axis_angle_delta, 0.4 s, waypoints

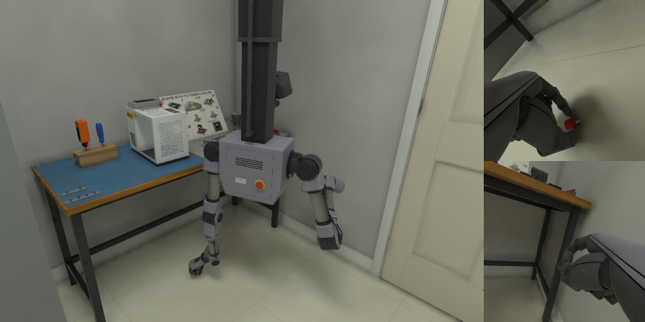R 418 -141 552, 13 60 -79, 75 46 47, 0, tips 33 78 95, 26 110 121, 5 40 64, -11 38 58, -27 36 55. L 49 396 16, -1 4 -100, 42 -90 -4, 12, tips 14 -28 124, 22 -66 125, 5 -43 74, -11 -40 66, -27 -37 60. Base. Camera -1129 -444 1353, 84 38 -38, 42 -91 1

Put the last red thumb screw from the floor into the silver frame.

right position: 0.0 0.0 0.0; thumb: 0.0 0.0 0.0; index: 0.0 0.0 0.0; middle: 0.0 0.0 0.0; ring: 0.0 0.0 0.0; little: 0.0 -0.1 0.1
left position: 0.0 0.0 -0.1; rotation: 1.00 0.00 -0.05 0.4; gripper: 0.0; thumb: 0.1 -0.7 0.0; index: 0.0 0.7 0.0; middle: 0.0 0.0 0.0; ring: 0.0 0.0 0.0; little: 0.0 0.0 0.0
base: 0.0 0.0 0.0
